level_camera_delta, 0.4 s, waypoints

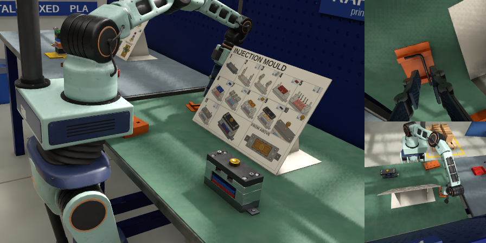R 141 485 1454, -32 94 -12, 35 0 -94, 21. Base. Camera 548, 3 39 92, 100 -8 0

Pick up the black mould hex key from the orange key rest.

R498533498500501500500 B500500500
